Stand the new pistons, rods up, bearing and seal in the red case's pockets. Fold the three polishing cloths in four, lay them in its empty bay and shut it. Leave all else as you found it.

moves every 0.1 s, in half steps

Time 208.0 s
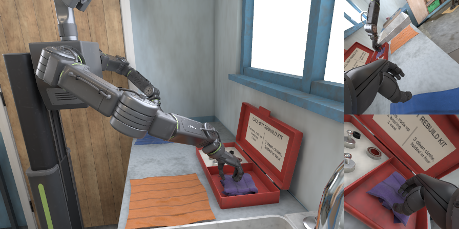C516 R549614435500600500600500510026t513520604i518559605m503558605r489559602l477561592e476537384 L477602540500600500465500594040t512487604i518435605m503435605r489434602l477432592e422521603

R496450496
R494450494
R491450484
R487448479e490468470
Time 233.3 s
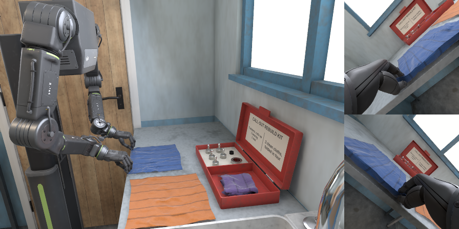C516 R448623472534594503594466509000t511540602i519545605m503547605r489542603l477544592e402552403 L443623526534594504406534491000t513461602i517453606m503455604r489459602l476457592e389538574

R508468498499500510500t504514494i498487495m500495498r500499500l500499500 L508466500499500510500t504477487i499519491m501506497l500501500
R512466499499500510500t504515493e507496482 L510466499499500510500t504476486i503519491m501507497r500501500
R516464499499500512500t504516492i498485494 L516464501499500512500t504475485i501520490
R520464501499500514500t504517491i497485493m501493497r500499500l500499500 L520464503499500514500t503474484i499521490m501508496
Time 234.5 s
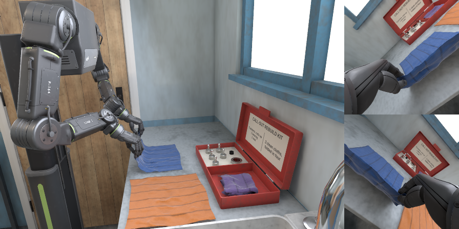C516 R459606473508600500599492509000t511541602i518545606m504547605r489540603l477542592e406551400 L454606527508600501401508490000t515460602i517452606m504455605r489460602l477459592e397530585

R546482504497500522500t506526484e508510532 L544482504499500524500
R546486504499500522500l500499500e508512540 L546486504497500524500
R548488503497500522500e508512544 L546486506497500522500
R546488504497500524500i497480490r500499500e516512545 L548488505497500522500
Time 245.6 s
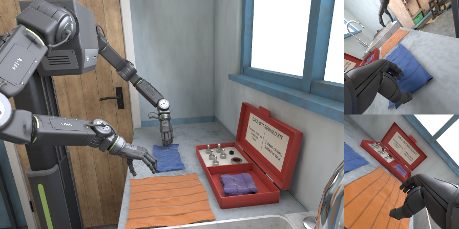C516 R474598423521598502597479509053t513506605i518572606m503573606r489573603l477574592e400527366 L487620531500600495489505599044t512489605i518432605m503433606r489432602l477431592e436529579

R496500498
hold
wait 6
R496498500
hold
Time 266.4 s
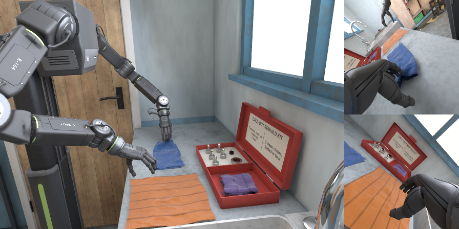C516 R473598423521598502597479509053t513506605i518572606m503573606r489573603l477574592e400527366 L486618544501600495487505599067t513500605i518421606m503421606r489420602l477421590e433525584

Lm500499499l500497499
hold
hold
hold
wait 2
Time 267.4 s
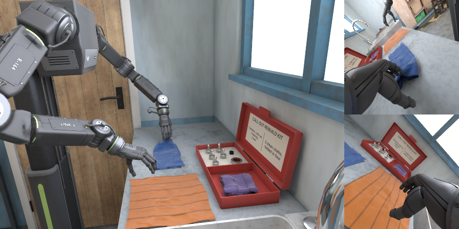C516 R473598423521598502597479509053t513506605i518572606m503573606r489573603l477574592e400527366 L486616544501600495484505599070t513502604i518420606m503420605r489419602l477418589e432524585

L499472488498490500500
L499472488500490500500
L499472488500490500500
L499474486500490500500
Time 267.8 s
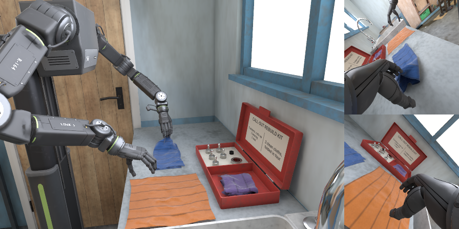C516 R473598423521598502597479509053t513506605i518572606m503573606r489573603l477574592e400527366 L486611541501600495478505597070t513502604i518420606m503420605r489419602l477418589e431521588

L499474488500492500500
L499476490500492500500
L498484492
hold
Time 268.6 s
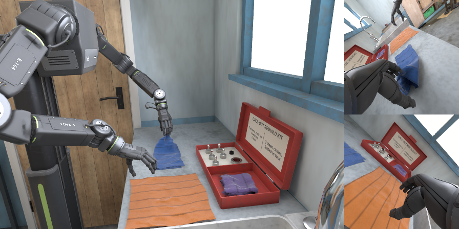C516 R473598423521598502597479509053t513506605i518572606m503573606r489573603l477574592e400527366 L486608540501600495473505596070t513502604i518420606m503420605r489419602l477418589e430519590

L498498500
hold
hold
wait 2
L496504502500502500500
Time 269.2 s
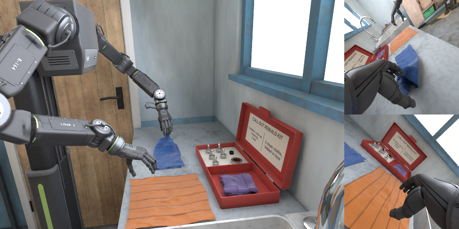C516 R473598423521598502597479509053t513506605i518572606m503573606r489573603l477574592e400527366 L486608540501600495474505596070t513502604i518420606m503420605r489419602l477418589e430519590

L494510504500504500500
L492516506500506500500
L492518506500508498500
L490518507500510498500
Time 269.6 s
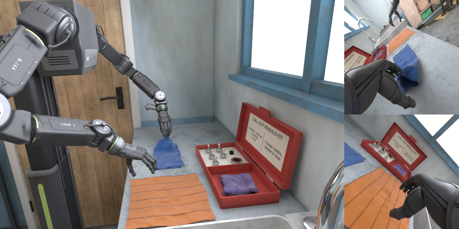C516 R473598423521598502597479509053t513506605i518572606m503573606r489573603l477574592e400527366 L485610541501600495477506597070t513502604i518420606m503420605r489419602l477418589e430520589

L490518507500510500500
L490516507500508500500
L492518508500508500500
L496516508
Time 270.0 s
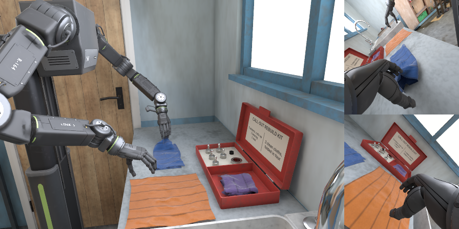C516 R473598423521598502597479509053t513506605i518572606m503573606r489573603l477574592e400527366 L484613542501600494482506598070t513502604i518420606m503420605r489419602l477418589e430522587

L498516506500506500500
L500514504
L500514504502504500500
L500514504
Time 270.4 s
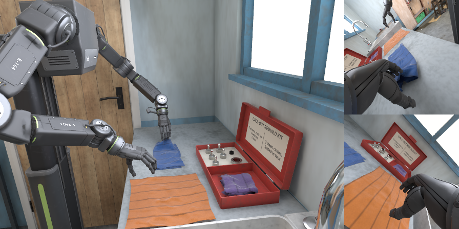C516 R473598423521598502597479509053t513506605i518572606m503573606r489573603l477574592e400527366 L484616543501600495485505599070t513502604i518420606m503420605r489419602l477418589e431524586

L502514504500504500500
L502514504
L502512504
L500508502
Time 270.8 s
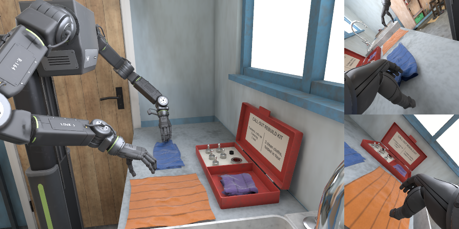C516 R473598423521598502597479509053t513506605i518572606m503573606r489573603l477574592e400527366 L485619544501600494486506599070t513502604i518420606m503420605r489419602l477418589e432526584

hold
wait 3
Li499499500m500501500
Lt500502500i498497500m500512498r500508499l500502501
Lt500506500i497494499m501531486r501530492l502519503
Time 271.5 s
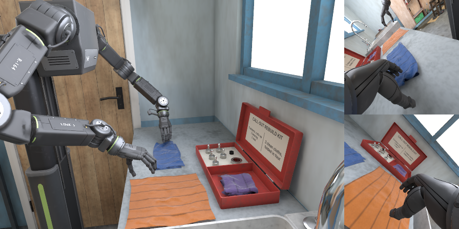C516 R473598423521598502597479509053t513506605i518572606m503573606r489573603l477574592e400527366 L485619544501600494486506599069t513502604i517418606m503423604r489421602l477419589e432527583

Lt500507499i496494498m502539468r502543472l505542493
Lt500506499i497495499m502528465r502534459l505545470
Lr501516467l503525460
Lr501503485l500505472
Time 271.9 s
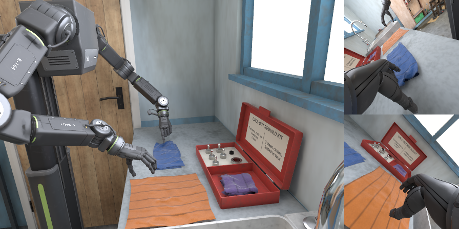C516 R473598423521598502597479509053t513506605i518572606m503573606r489573603l477574592e400527366 L485619544501600494486506599061t512510603i513411604m505463568r491466563l482469563e432527583

Lm500501495l500499488
Lm500500496r500500496l501500496
hold
Lr500500498
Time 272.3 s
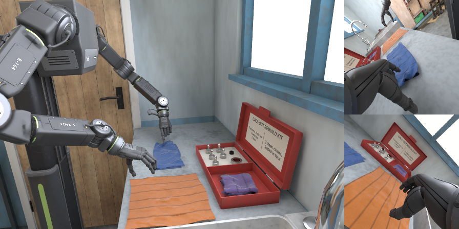C516 R473598423521598502597479509053t513506605i518572606m503573606r489573603l477574592e400527366 L485619544501600494486506599060t512511603i513412604m505463563r492467557l482468550e432527583

Lr500500499
hold
hold
hold
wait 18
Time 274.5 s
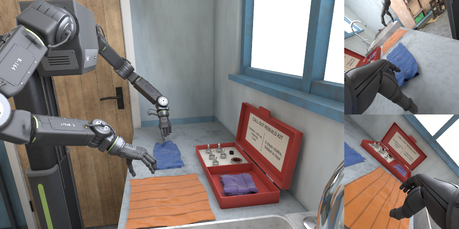C516 R473598423521598502597479509053t513506605i518572606m503573606r489573603l477574592e400527366 L485619544501600494486506599060t512511603i513412604m505463562r492467556l482468550e432527583

hold
hold
hold
hold
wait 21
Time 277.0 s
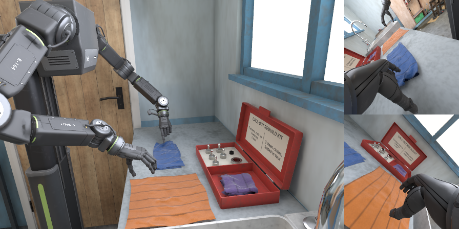C516 R473598423521598502597479509053t513506605i518572606m503573606r489573603l477574592e400527366 L485619544501600494486506599060t512511603i513412604m505463562r492467556l482468550e432527583

L500490498502496500500
L504480496504492500500e503480516
L506470496504486500500
L508466496504482500500
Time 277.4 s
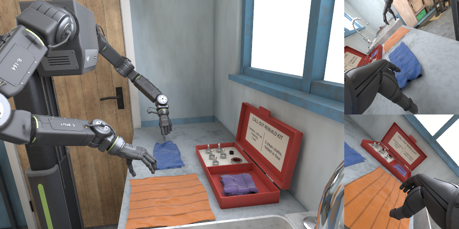C516 R473598423521598502597479509053t513506605i518572606m503573606r489573603l477574592e400527366 L486616544501600496481504598060t512511603i513412604m505463562r492467556l482468550e432524585

L508462496504480500500
L508462494504480502500
L512462493504480502500
L512466493504478502500
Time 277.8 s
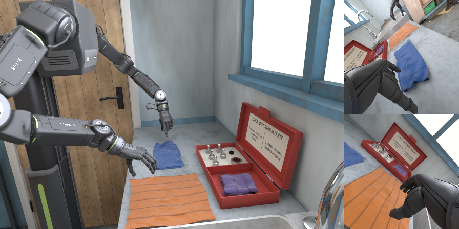C516 R473598423521598502597479509053t513506605i518572606m503573606r489573603l477574592e400527366 L488610543500600499469501595060t512511603i513412604m505463562r492467556l482468550e432519589

L512474495504472500500
L510482495502464500500
L510488495500460500500
L508492498500458500500
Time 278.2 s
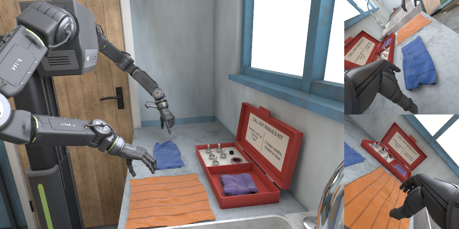C516 R473598423521598502597479509053t513506605i518572606m503573606r489573603l477574592e400527366 L490607542500600501450499587060t512511603i513412604m505463562r492467556l482468550e431516591

L510492497500458500500e508482506
L512492495500458500500
L512492493498458500500
L512494493498458500500
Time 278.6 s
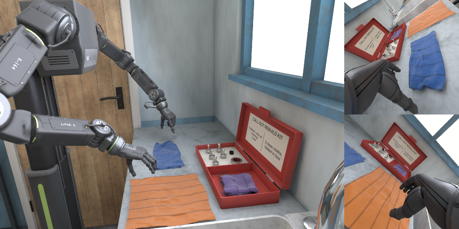C516 R473598423521598502597479509053t513506605i518572606m503573606r489573603l477574592e400527366 L492606542499600501431499572060t512511603i513412604m505463562r492467556l482468550e432514592

L512494495498458498500
L512494497500458498500
L510494499500464498500
L508494500502470498500
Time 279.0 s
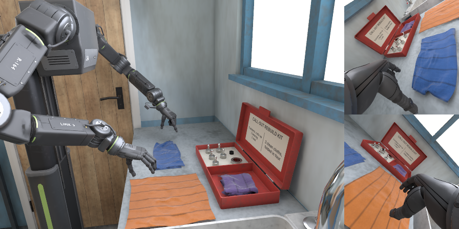C516 R473598423521598502597479509053t513506605i518572606m503573606r489573603l477574592e400527366 L494605541500600500416500555060t512511603i513412604m505463562r492467556l482468550e426519591

hold
hold
L500500500500498500500
hold
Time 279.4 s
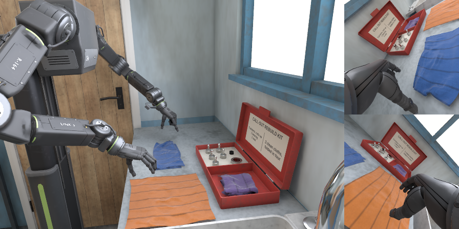C516 R473598423521598502597479509053t513506605i518572606m503573606r489573603l477574592e400527366 L495605541500600501413500550060t512511603i513412604m505463562r492467556l482468550e424521590

hold
L498498500
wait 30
Lm500500502
Li502498500m499499514r500501507l500500502
Li503498500m498483533r499493529l501501517
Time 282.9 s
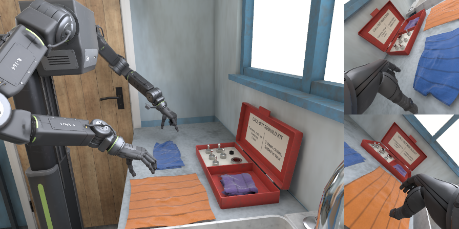C516 R473598423521598502597479509053t513506605i518572606m503573606r489573603l477574592e400527366 L495605541500600500413500550060t512511603i513412604m505464564r492467556l482468550e424521590

Li504499500m498463538r497472543l498485536
Lm499455526r498451536l494456535
Lm500464509r499456516l493450518
Lm500480500r500471501l496462499
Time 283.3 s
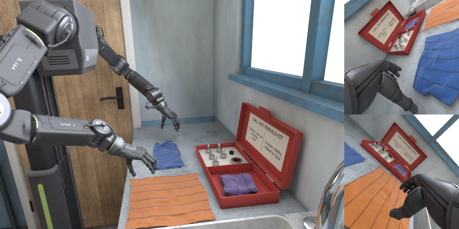C516 R473598423521598502597479509053t513506605i518572606m503573606r489573603l477574592e400527366 L495605541500600500413500550081t512511603i517411604m503419606r489424604l477430592e424521590

Lr500486498l499483494
Lt500494501i500502500m500501499r500499499l501500500
L496504498500492500500t500491501i500507501m500508500r500509500
L496510496500482500500t500492501i500511501m500512500r500510500l500505502
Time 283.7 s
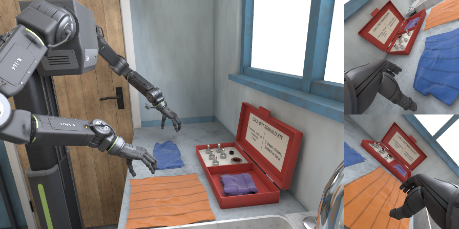C516 R473598423521598502597479509053t513506605i518572606m503573606r489573603l477574592e400527366 L495605541500600500413500549077t513505604i517416606m503415605r489416602l477419589e424522590

L494518494500472500500t500494500m500506500r500504500
L492522492500466500500t500497500i500502499m500501500r500501500l499500500
L492524492500462500500t500490500i500497500m500503500r500502500l499498500
L492524492500460500500t500498500i500497499m500501500r500501500l500498499
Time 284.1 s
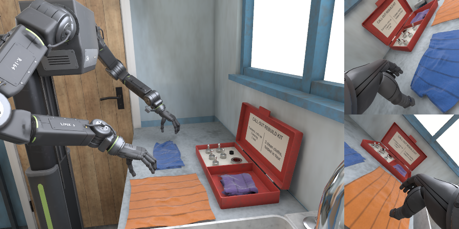C516 R473598423521598502597479509053t513506605i518572606m503573606r489573603l477574592e400527366 L494608540499600500406499535065t513499604i517422606m503421605r489421602l477423591e419528586

L492526492502460500500t500495500i500501499m500501500r500501500
L492526492502460500500t500503500i500503499m500501500
L492524492502462500500m500501500l500501500e478540463
L492524492500464500500l500501501
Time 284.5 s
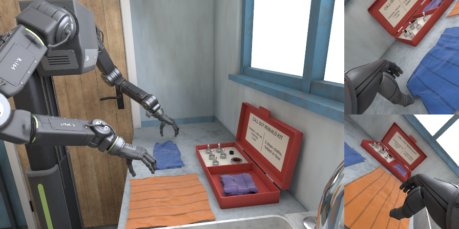C516 R473598423521598502597479509053t513506605i518572606m503573606r489573603l477574592e400527366 L493613539499600500400499509061t513497605i517423605m503423605r489422602l477422590e414536579

L494522494500472500500l500501501
L494520496500480500500
L494520498500488500500l500499500
L496520498500490500500
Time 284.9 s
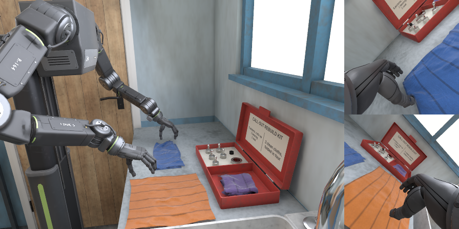C516 R473598423521598502597479509053t513506605i518572606m503573606r489573603l477574592e400527366 L492616538498600500400498495062t512498604i517424605m503423605r489423602l477423591e412540575

L496520500500492500500
L496518500500492500500
L498514500
hold
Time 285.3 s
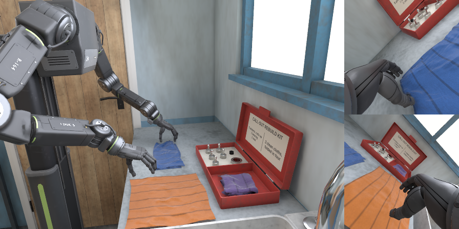C516 R473598423521598502597479509053t513506605i518572606m503573606r489573603l477574592e400527366 L491620538498600500400498491062t512498604i517424605m503423605r489423602l477423591e411542572

hold
hold
L498498500
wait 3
L498504498500498500500
L498508496
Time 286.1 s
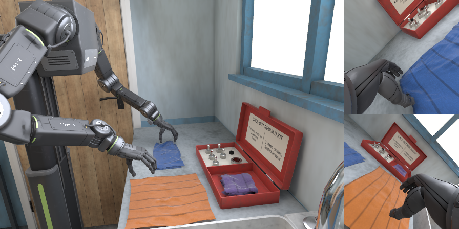C516 R473598423521598502597479509053t513506605i518572606m503573606r489573603l477574592e400527366 L491620538498600500400498490062t512498604i517424605m503423605r489423602l477423591e411542572

L498510494
L498510494
L498510496
L498510496
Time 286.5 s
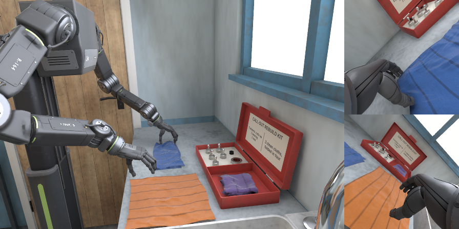C516 R473598423521598502597479509053t513506605i518572606m503573606r489573603l477574592e400527366 L491622537498600500401498490062t512498604i517424605m503423605r489423602l477423591e411543570

L498510498
L498508500
L498508500
L498508500
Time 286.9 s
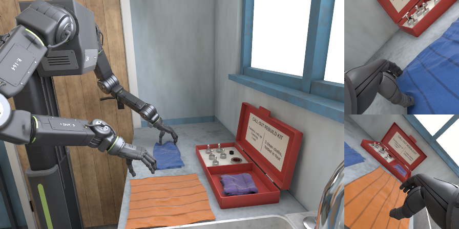C516 R473598423521598502597479509053t513506605i518572606m503573606r489573603l477574592e400527366 L491624537498600500401498490062t512498604i517424605m503423605r489423602l477423591e412544569

hold
hold
hold
L496502500t500503500i500498500m500497500r500498500l500497499
L494502500m500497501
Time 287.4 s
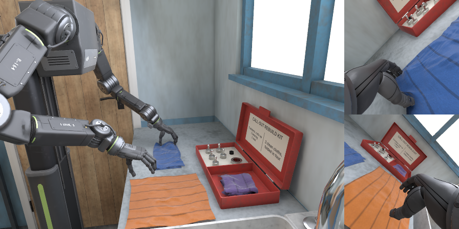C516 R473598423521598502597479509053t513506605i518572606m503573606r489573603l477574592e400527366 L491624537499600500401499490064t512499604i517423605m503423605r489422602l477421590e411544569

L492502500t500505500i500496500m500494501r500496500l500496498
L492502500i500498500m500495501r500498500l500498499
L492504500t501506499i500496500m500492500r500496500l500497498
L492504500t500503500
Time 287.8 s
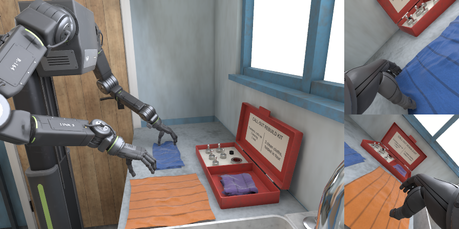C516 R473598423521598502597479509053t513506605i518572606m503573606r489573603l477574592e400527366 L490624536499600500401499490075t513505604i517418605m503417605r489417602l478420590e411544569

L492504500t500503500i500495500m500492500r500496500l499495498
L492504500t500501500i500498500
L492502500t500503500i500497500m501493500r500496500l499495497
L492502500t500503499i500498500
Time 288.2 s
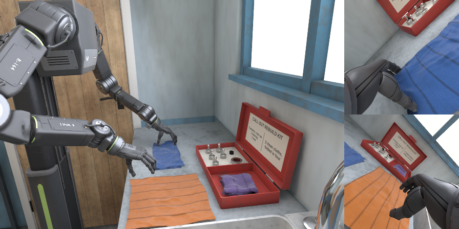C516 R473598423521598502597479509053t513506605i518572606m503573606r489573603l477574592e400527366 L489624536499600500401499490081t512508604i517413605m504410605r489413603l477416588e410544569

L492504500t500505498i500497499m500493499r500496500l500496498
L492502500t500502499
L494502500m500497500
Li500497499m500499500
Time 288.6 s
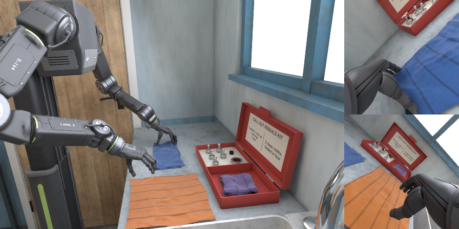C516 R473598423521598502597479509053t513506605i518572606m503573606r489573603l477574592e400527366 L488624536499600500401499490081t512511603i517413605m504405605r489410602l477412586e409544569

Lm500501501
Li501497499m500502501
Lm500504501
Li501500500
Li500501500m499505500
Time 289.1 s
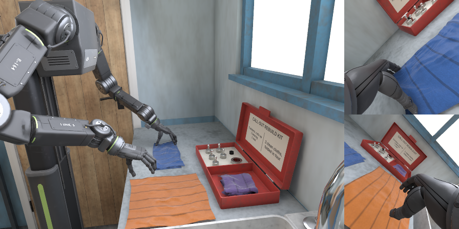C516 R473598423521598502597479509053t513506605i518572606m503573606r489573603l477574592e400527366 L488624536499600500401499490081t512511603i518411604m504406605r489410602l476412586e409544569

Lm499506500
hold
Li500497499m500504501
hold
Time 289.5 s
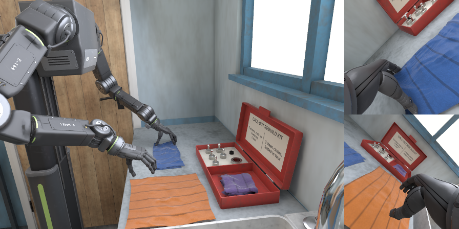C516 R473598423521598502597479509053t513506605i518572606m503573606r489573603l477574592e400527366 L488624536499600500401499490081t512511603i518413605m503410605r489410602l476412586e409544569

L498498500i500496499
L498492500m500504501
L500488500i499500500
L502482500i500501500m500501500
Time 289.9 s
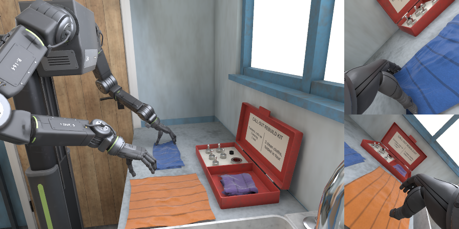C516 R473598423521598502597479509053t513506605i518572606m503573606r489573603l477574592e400527366 L488624536498600500401498490081t512511603i518410604m503413606r489410602l476412586e409544570

L502480500m500498500
L502480500m500497500
L502480500502502500500
L502478500
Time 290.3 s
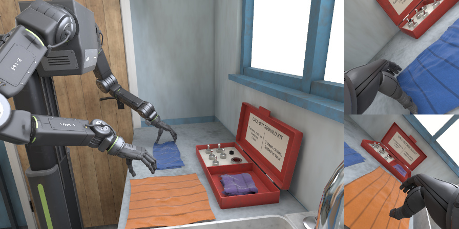C516 R473598423521598502597479509053t513506605i518572606m503573606r489573603l477574592e400527366 L489620536498600500400498490081t512511603i518411604m503411606r489410602l476412586e409543571

L502476500
L504470496
L506466496
L506462494
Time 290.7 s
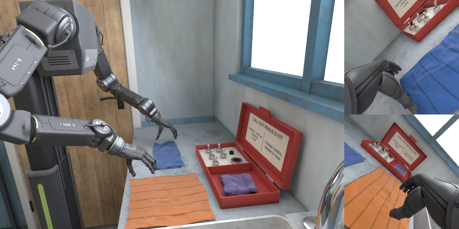C516 R473598423521598502597479509053t513506605i518572606m503573606r489573603l477574592e400527366 L489615536498600501400498491081t512511603i518411604m503411606r489410602l476412586e409542573

L506462496500500498500e507488514
L506462496
L506464494
L506468494
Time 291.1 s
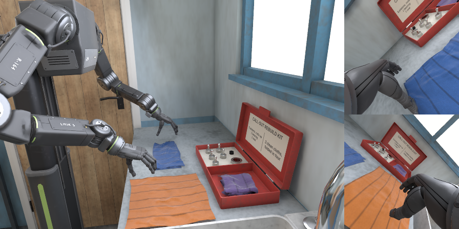C516 R473598423521598502597479509053t513506605i518572606m503573606r489573603l477574592e400527366 L491609535499600501400499491081t512511603i518411604m503411606r489410602l476412586e410540575

L504476496
L502484498
hold
hold
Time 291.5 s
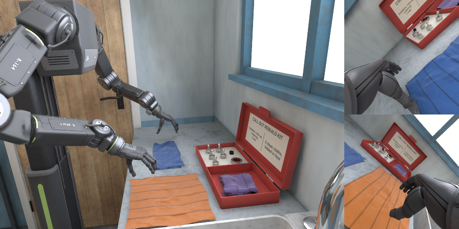C516 R473598423521598502597479509053t513506605i518572606m503573606r489573603l477574592e400527366 L491606535499600501400499491081t512511603i518411604m503411606r489410602l476412586e411539576

hold
L498500500
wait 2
L498500496500506498500t500495502i500504502m500505500r500505500l500503502
L498502492500514498500t500490503i500509502m500502500
L497504486500524500500t500497501i500504501r500501500l500501501
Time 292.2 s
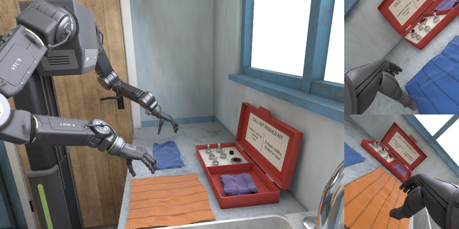C516 R473598423521598502597479509053t513506605i518572606m503573606r489573603l477574592e400527366 L491606534500600501400500495076t512504605i518418606m503413606r489414603l476415587e411539576

L499506480500534500500t500497501i500503501m500502500r500501500l500501501
L499506478500538500500t500487502i499506501m500506500
L497508478498542500500t500502500i500499500m500502500
L497506476498542500500
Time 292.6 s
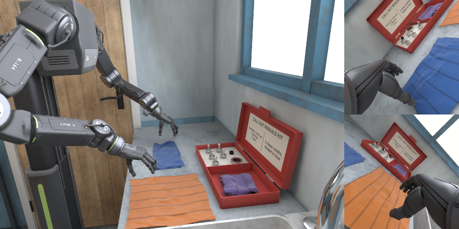C516 R473598423521598502597479509053t513506605i518572606m503573606r489573603l477574592e400527366 L491608530500600501401500515067t512498606i517420607m503417606r489415603l476416588e414537578

L497506476498542500500
L497506476500542500500
L497506476500542500500
L497506476500542500500
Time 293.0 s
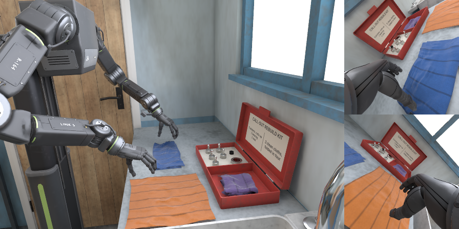C516 R473598423521598502597479509053t513506605i518572606m503573606r489573603l477574592e400527366 L491609526500600501409500542078t512506605i518416606m503416606r489415603l476416588e419534581

L497506476498542500500
L497506476498542500500
L497506476498542500500
L497506476500542500500
